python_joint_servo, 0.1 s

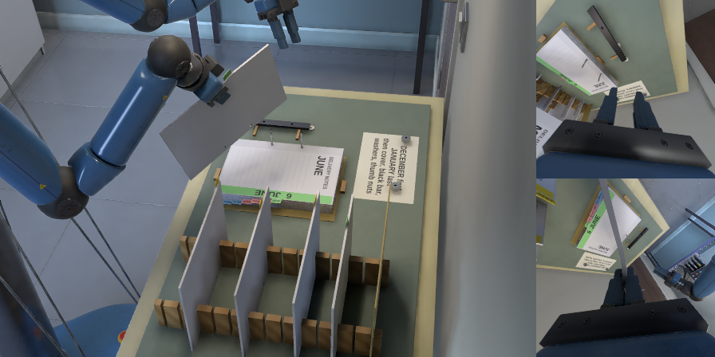R joints -29 15 122 22 -103 2, 466 92 368, 27 57 -78, -66 69 28, 8. L joints 38 37 66 28 -100 -82, 596 482 244, 30 -35 -89, 76 65 0, 30. Torso joints 833. Base. Camera 651 -1073 1214, -6 73 -68, 100 3 -6
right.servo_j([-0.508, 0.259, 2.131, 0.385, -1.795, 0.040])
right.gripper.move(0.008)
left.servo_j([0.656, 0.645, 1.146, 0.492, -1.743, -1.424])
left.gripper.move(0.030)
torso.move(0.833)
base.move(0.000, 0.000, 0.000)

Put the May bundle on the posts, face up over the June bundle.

right.servo_j([-0.563, 0.325, 2.011, 0.328, -1.707, 0.223])
right.gripper.move(0.000)
